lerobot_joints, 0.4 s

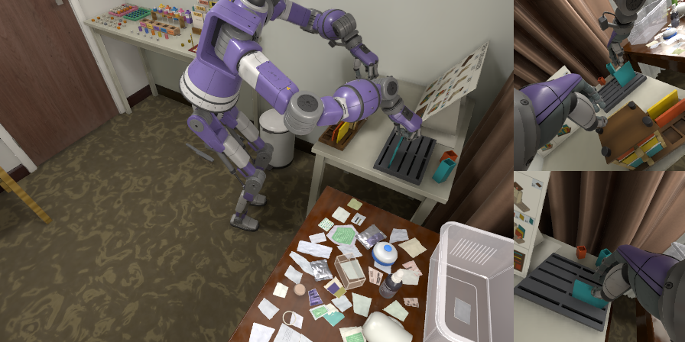R joints 92 37 -74 86 40 -63 78, 649 -144 892, 9 25 -97, 95 -32 0, 16, tips 15 32 124, 24 62 125, 7 62 125, -10 40 66. L joints 73 46 -52 125 41 -69 35, 499 82 952, 16 -9 -98, -85 50 -18, 16, tips 14 -31 124, 24 -62 125, 7 -62 125, -10 -40 66. Torso joints 428. Base. Camera 368 -1041 1590, -19 65 -74, 97 24 -3
{"right_j1.pos": 91.9, "right_j2.pos": 37.5, "right_j3.pos": -73.9, "right_j4.pos": 86.3, "right_j5.pos": 39.9, "right_j6.pos": -63.3, "right_j7.pos": 77.9, "right_grip.pos": 16, "right_thumb_x.pos": 15.0, "right_thumb_y.pos": 31.6, "right_thumb_z.pos": 124.4, "right_index_x.pos": 23.6, "right_index_y.pos": 62.5, "right_index_z.pos": 125.4, "right_middle_x.pos": 6.7, "right_middle_y.pos": 62.2, "right_middle_z.pos": 125.2, "right_ring_x.pos": -10.1, "right_ring_y.pos": 39.9, "right_ring_z.pos": 65.8, "left_j1.pos": 73.0, "left_j2.pos": 46.4, "left_j3.pos": -52.1, "left_j4.pos": 124.8, "left_j5.pos": 41.2, "left_j6.pos": -69.1, "left_j7.pos": 35.2, "left_grip.pos": 16, "left_thumb_x.pos": 14.5, "left_thumb_y.pos": -31.4, "left_thumb_z.pos": 124.1, "left_index_x.pos": 23.7, "left_index_y.pos": -62.2, "left_index_z.pos": 125.3, "left_middle_x.pos": 6.7, "left_middle_y.pos": -62.0, "left_middle_z.pos": 124.9, "left_ring_x.pos": -9.9, "left_ring_y.pos": -40.2, "left_ring_z.pos": 65.9, "t1.pos": 427.5, "forward.pos": 0.0, "left.pos": 0.0, "turn_left.pos": 0.0}

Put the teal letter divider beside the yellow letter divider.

{"right_j1.pos": 88.8, "right_j2.pos": 36.2, "right_j3.pos": -74.4, "right_j4.pos": 83.7, "right_j5.pos": 37.0, "right_j6.pos": -60.1, "right_j7.pos": 78.7, "right_grip.pos": 12, "right_thumb_x.pos": 15.0, "right_thumb_y.pos": 34.6, "right_thumb_z.pos": 124.4, "right_index_x.pos": 23.6, "right_index_y.pos": 59.5, "right_index_z.pos": 125.4, "right_middle_x.pos": 6.7, "right_middle_y.pos": 59.2, "right_middle_z.pos": 125.2, "right_ring_x.pos": -10.2, "right_ring_y.pos": 40.7, "right_ring_z.pos": 65.1, "left_j1.pos": 73.0, "left_j2.pos": 46.3, "left_j3.pos": -52.1, "left_j4.pos": 124.8, "left_j5.pos": 41.1, "left_j6.pos": -69.2, "left_j7.pos": 35.3, "left_grip.pos": 16, "left_thumb_x.pos": 14.5, "left_thumb_y.pos": -31.3, "left_thumb_z.pos": 124.1, "left_index_x.pos": 23.6, "left_index_y.pos": -62.2, "left_index_z.pos": 125.3, "left_middle_x.pos": 6.6, "left_middle_y.pos": -62.0, "left_middle_z.pos": 124.9, "left_ring_x.pos": -9.9, "left_ring_y.pos": -40.2, "left_ring_z.pos": 65.2, "t1.pos": 427.5, "forward.pos": -0.1, "left.pos": 0.1, "turn_left.pos": 0.0}
